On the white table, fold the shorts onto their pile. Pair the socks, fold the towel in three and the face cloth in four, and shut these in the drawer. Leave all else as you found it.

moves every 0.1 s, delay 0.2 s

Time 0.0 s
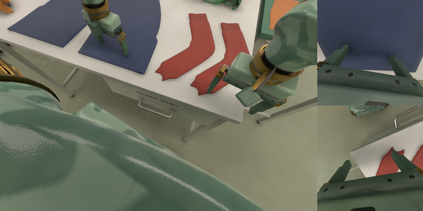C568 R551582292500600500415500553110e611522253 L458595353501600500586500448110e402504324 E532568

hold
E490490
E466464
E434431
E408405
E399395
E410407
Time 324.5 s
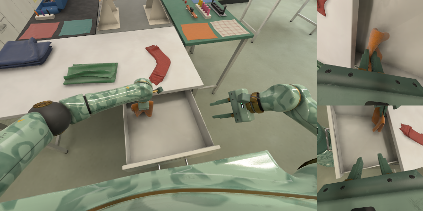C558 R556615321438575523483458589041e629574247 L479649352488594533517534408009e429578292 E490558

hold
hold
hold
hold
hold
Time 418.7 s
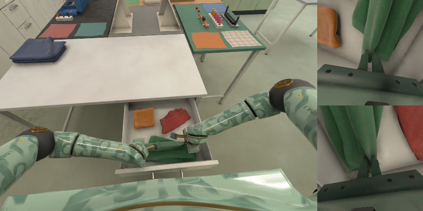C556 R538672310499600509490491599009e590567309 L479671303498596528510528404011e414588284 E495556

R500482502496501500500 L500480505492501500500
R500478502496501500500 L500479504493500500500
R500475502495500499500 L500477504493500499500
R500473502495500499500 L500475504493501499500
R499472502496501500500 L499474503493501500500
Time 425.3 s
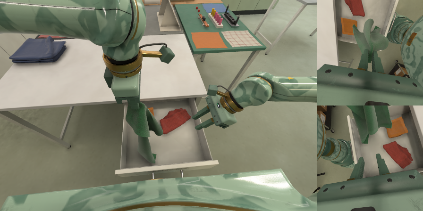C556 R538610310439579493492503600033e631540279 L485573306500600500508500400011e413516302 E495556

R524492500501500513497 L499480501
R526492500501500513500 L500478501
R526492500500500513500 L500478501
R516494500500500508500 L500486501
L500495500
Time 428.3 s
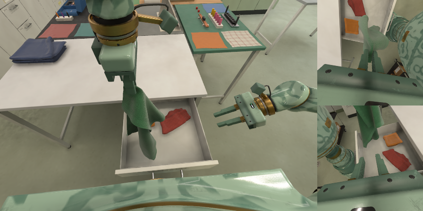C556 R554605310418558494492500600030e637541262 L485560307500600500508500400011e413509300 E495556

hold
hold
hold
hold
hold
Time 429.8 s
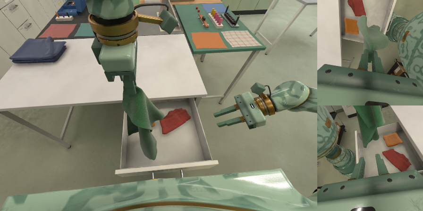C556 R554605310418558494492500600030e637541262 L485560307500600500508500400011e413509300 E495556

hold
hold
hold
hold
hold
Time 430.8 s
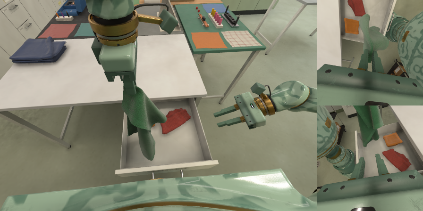C556 R554605310418558494492500600030e637541262 L485560307500600500508500400011e413509300 E495556

hold
hold
hold
hold
hold
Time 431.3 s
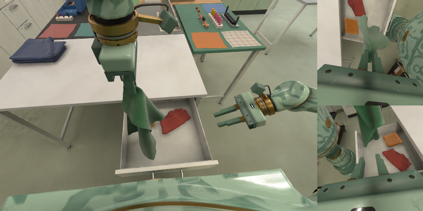C556 R554605310418558494492500600030e637541262 L485560307500600500508500400011e413509300 E495556

hold
hold
hold
hold
hold
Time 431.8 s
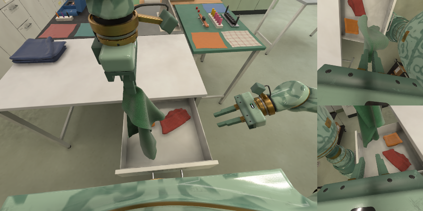C556 R554605310418558494492500600030e637541262 L485560307500600500508500400011e413509300 E495556

hold
hold
hold
hold
hold
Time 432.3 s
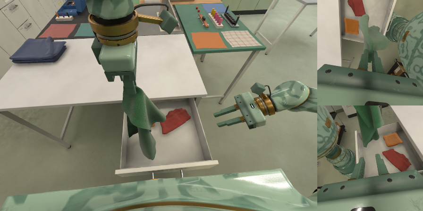C556 R554605310418558494492500600030e637541262 L485560307500600500508500400011e413509300 E495556

hold
hold
hold
hold
hold
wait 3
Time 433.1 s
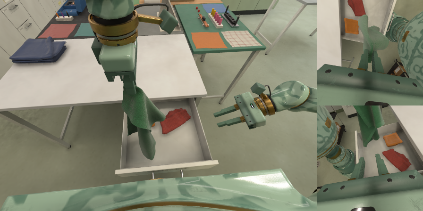C556 R554605310418558494492500600030e637541262 L485560307500600500508500400011e413509300 E495556

hold
hold
hold
hold
hold
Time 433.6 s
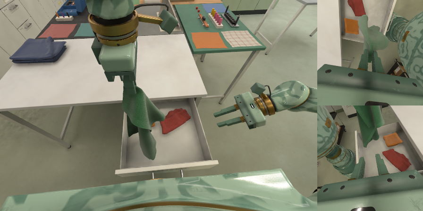C556 R554605310418558494492500600030e637541262 L485560307500600500508500400011e413509300 E495556

R497500500501500501508
R484501503503502503500
R471503506505503505516
R464503507506503507500
R463503508507504508508
R464503508507505508500
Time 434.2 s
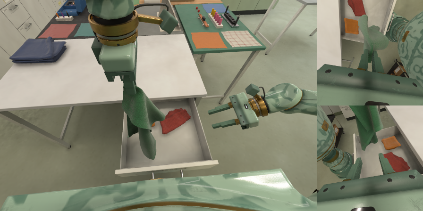C556 R545606312415553499495495600046e635543268 L485560307500600500508500400011e413509300 E495556

R464503507507504507508
R463502507507504507500e488518521
R463502508507504508508e487523518
R464503507507504508500
R467502506506504507500
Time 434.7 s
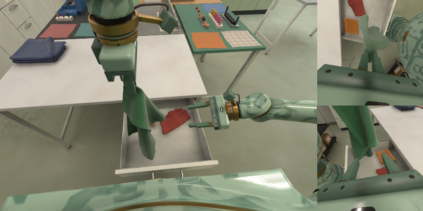C556 R527607316409541510503483599062e631550277 L485560307500600500508500400011e413509300 E495556

R479501504504503504500
hold
hold
hold
hold
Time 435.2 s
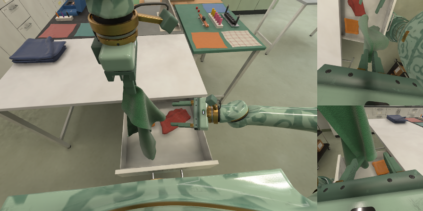C556 R514609319407531517510476596070e625562281 L485560307500600500508500400011e413509299 E495556

hold
hold
hold
hold
hold
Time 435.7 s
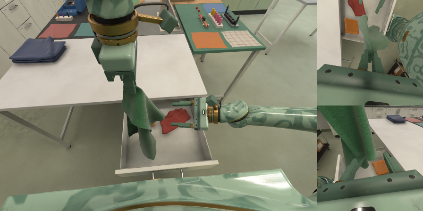C556 R514609319407531518510476596070e625562281 L485560307500600500508500400011e413509300 E495556

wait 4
R486504502
R473508504500500500497
R470509505
R475508504
R481506503
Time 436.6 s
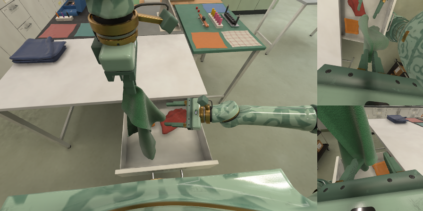C556 R506611320407531517510476597067e621565285 L485560307500600500508500400011e413509300 E495556

R487504502500500500488
R493502501
R497501500500500500488
hold
R499500500
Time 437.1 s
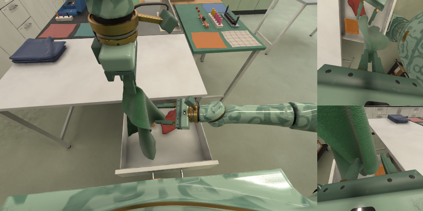C556 R499614322406531517510476597044e614569291 L485560307500600500508500400011e413509299 E495556

R499500500500500500490
R499500500500500500489
hold
hold
hold
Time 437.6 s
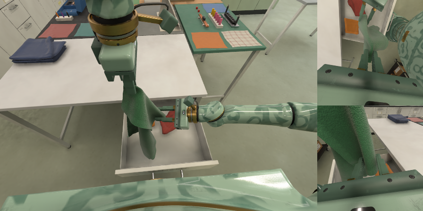C556 R498614322406531517510476597032e613570291 L485560307500600500508500400011e413509299 E495556

hold
hold
hold
hold
hold
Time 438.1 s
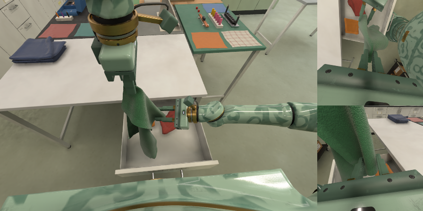C556 R498614322406531517510476597032e613570291 L485560307500600500508500400011e413509300 E495556

hold
hold
hold
hold
hold
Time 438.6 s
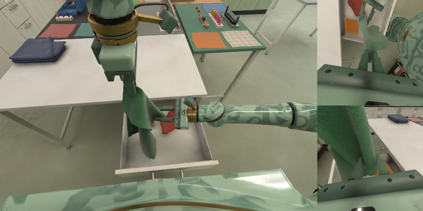C556 R498614322406531517510476597032e613570291 L485560307500600500508500400011e413509300 E495556

hold
hold
hold
hold
hold
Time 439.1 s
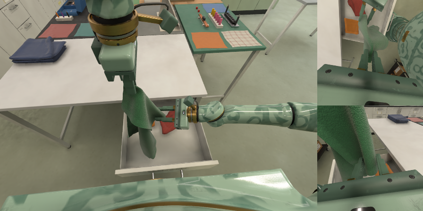C556 R498614322406531517510476597032e613570291 L485560307500600500508500400011e413509300 E495556

hold
hold
hold
hold
hold
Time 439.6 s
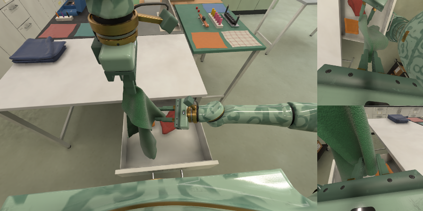C556 R498614322406531517510476597032e613570291 L485560307500600500508500400011e413509300 E495556

hold
hold
hold
hold
hold
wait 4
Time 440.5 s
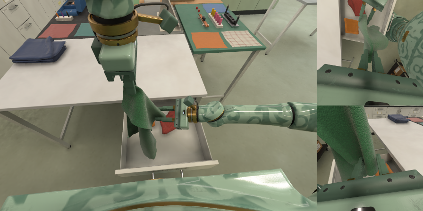C556 R498614322406531517510476597032e613570291 L485560307500600500508500400011e413509300 E495556

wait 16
R500500499500500500490
R500500499500500500490
R499499500500500500497
hold
hold
R500500499500500500491
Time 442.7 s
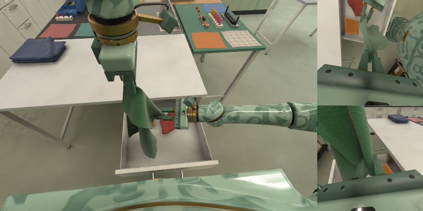C556 R498614322406531517510476597019e613570292 L485560307500600500508500400011e413509300 E495556

hold
R500500500500500500494
R500500500500500500494
R499500499501500500495
R499499499501500500495
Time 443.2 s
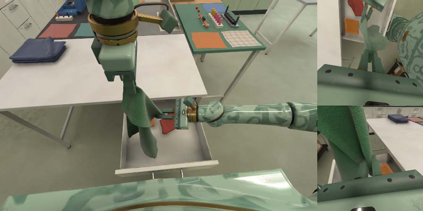C556 R498614322406531517510476597011e613570292 L485560307500600500508500400011e413509300 E495556

R500499500500500500495
hold
hold
hold
hold
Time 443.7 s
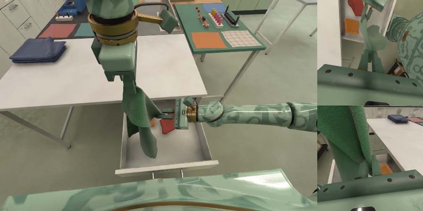C556 R498614322406531517510476596010e613570292 L485560307500600500508500400011e413509299 E495556

hold
hold
hold
hold
hold
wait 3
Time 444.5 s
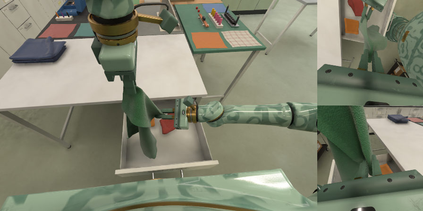C556 R498614322406531517510476596010e613570292 L485560307500600500508500400011e413509300 E495556

hold
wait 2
R499499499e501505496
Re501507494
hold
hold
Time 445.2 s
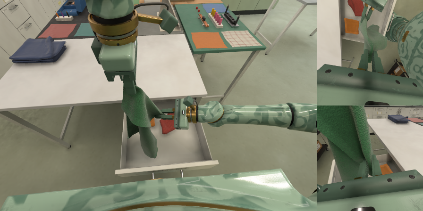C556 R498614321406531517509476596010e613570291 L485560307500600500508500400011e413509299 E495556

Re501509492
R500499499500500501500e501515487
Re500518484
Re499519482
R508494502500500496500e505506487 L498496501
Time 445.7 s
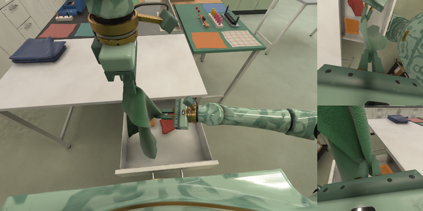C556 R498614321406531517510476597010e613577285 L485560307500600500508500400011e413509299 E495556

R518487503499501491500e513487496 L497493503501500500500
R523482504499501489500 L496491504502500500500
R522481504499500489500 L496490503502500500500
R521480503499500489500 L496490503502500500500
R520480502499500488500 L496491503
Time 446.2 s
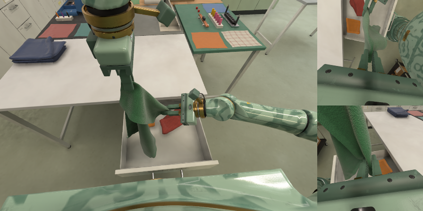C556 R507607323412545518507476597010e619571282 L483557309500600502508502400011e412507298 E495556

R519479502499500488500 L496492503501500500500
R518478502498500489500 L496492504502500501500
R518478501498500490500 L497492504
R518477501499500490500 L497492503501500500500
R517476500499500491500 L497492502501500500500
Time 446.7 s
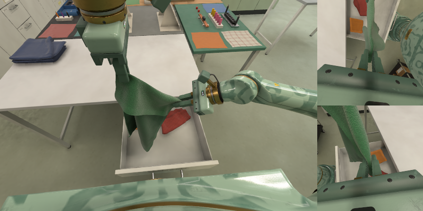C556 R518596324424563517503477597011e625559283 L481552311500600505508505400011e411504296 E495556

R517475500499500491500 L497493502502500500500
R517474500499500491500 L497494503
R516473499499500491500 L497493503501500500500
R514472499499500491500 L497493503501500500500
R513472499499500491500 L497493502502500500500
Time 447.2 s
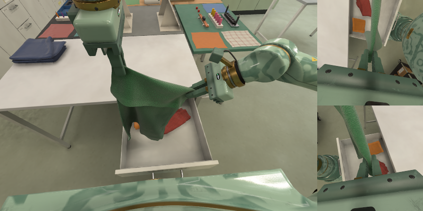C556 R527582324436575516500478598011e627549284 L480549312500600507508507401011e409502295 E495556

R510472499499500491500 L497493502
R507471499499500491500 L497492503501500500500
R505470499499500490500 L497492504501500500500
R504469498499500488500 L497492504502500501500
R503468498498501488500 L496492503
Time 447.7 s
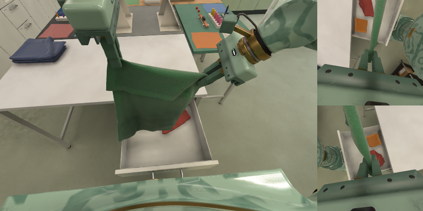C556 R532566324450585515497480598011e624540290 L478545314500600509508509401011e408501293 E495556

R503467498498501488500 L496491503502500500500
R503466498499500488500 L496491504
R503465498499500488500 L496491504502500500500
R503465498499500488500 L497490503
R502465498499501489500 L497490503501500500500
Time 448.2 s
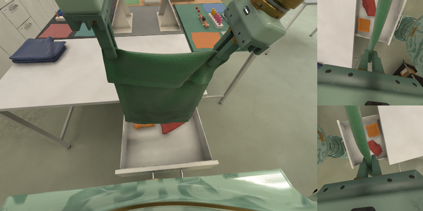C556 R534550323469594514494484598011e617528298 L476541316499599512508512401011e408499292 E495556

R502475498499501492500 L497494502501500500500
R501490499
L500499500
hold
hold
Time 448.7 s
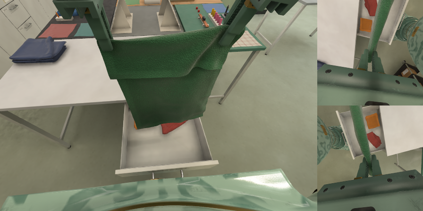C556 R535538322482598512493486599011e609514301 L475538318499599514508514401011e407497291 E495556

hold
hold
hold
hold
hold
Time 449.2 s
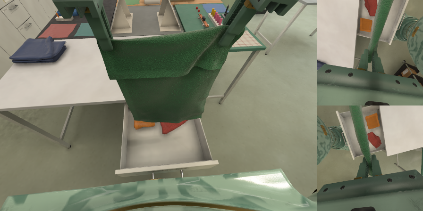C556 R535538322482598512493486599011e609514301 L475538318499599514508514401011e407497291 E495556

hold
hold
hold
hold
hold
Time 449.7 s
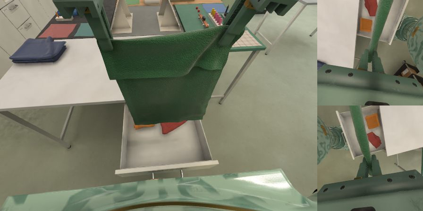C556 R535538322482598512493486599011e609514301 L475538318499599514508514401011e407497291 E495556

hold
hold
hold
hold
B500502500
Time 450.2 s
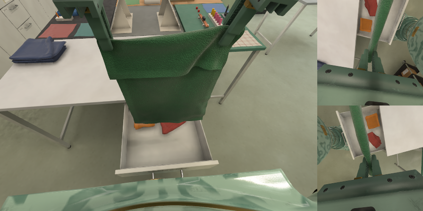C556 R535538322482598512493486599011e609514301 L475538318499599514508514401011e407497291 E495556

B500508500
B501517500
B501524499
B501531499
B501537500
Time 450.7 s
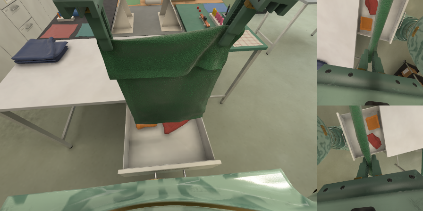C556 R535538322482598512493486599011e609514301 L475538318499599514508514401011e407497291 E495556

B501543500
B501548499
B502552499
B502556499
B502558499
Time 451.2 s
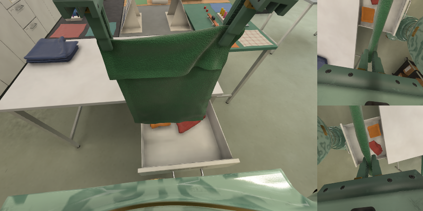C556 R535538322482598512493486599011e612514301 L475538318499599514508514401011e410497291 E495556

B502559499
B501560499
B501560499
B502558499
B502556499
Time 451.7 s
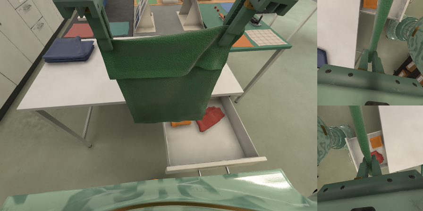C556 R535538322482598512493486599011e612514301 L475538318499599514508514401011e411497291 E495556

B502553499
B501548499
B501543499
B501538499
B501531499
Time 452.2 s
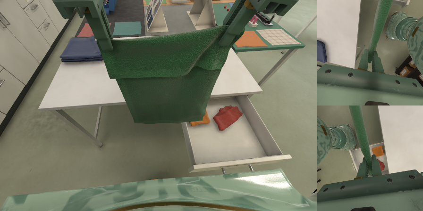C556 R535538322482598512493486599011e612514301 L475538318500599514508514401011e410497291 E495556

B501524500
B501518500
B500510500
hold
B502500500
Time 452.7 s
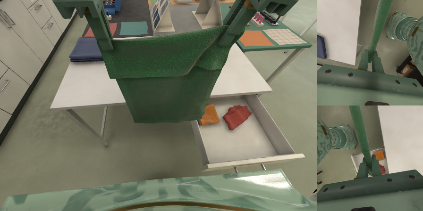C556 R535538322482598512493486599011e610514301 L475538318500599514508514401011e408497291 E495556

B504500500
B507500500
B509500500
B511500500
B513500500
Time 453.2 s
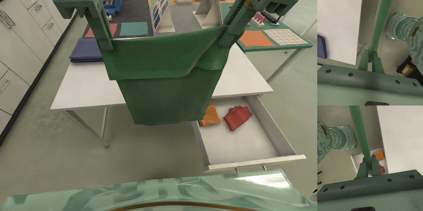C556 R535538322482598512493486599011e609514301 L475538318499599514508514401011e408497291 E495556

B515500500
B517500501
B519500501
B521500500
B522500500
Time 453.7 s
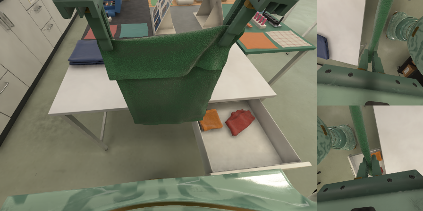C556 R535538322482598512493486599011e609514300 L475538318499599514508514401011e408497290 E495556

B524500501
B525500501
B526500500
B527500500
B528500500
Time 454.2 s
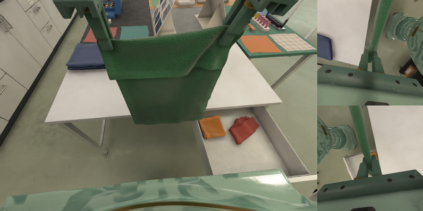C556 R535538322482598512493486599011e609514301 L475538318499599514508514401011e407497291 E495556

B528500501
B529500501
B529500501
B529500500
B529500500
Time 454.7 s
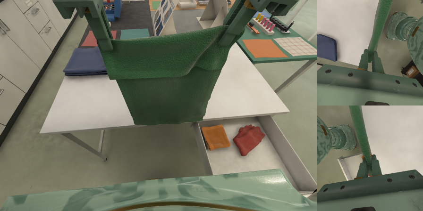C556 R535538322482598512493486599011e609514299 L475538318499599514508514401011e408497289 E495556

B529500501
B528500501
B527500500
B526500500
B525500501
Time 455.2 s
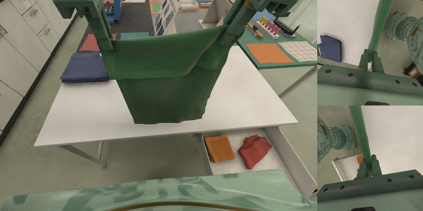C556 R535538322482598512493486599011e609514301 L475538318499599514508514401011e407497291 E495556

B523500501
B522500500
B521500500
B519500500
B517500501
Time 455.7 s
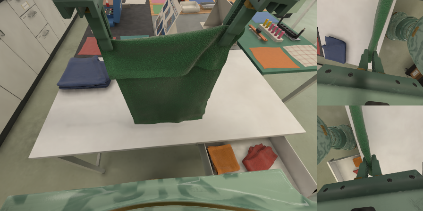C556 R535538322482598512493486599011e609514301 L475538318499599514508514401011e407497291 E495556

B515500501
B513500500
B510500500
B508500500
B506500500
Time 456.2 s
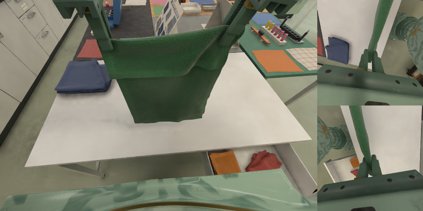C556 R535538322482598512493486599011e609514301 L475538318499599514508514401011e407497290 E495556

B504500500
hold
hold
hold
hold
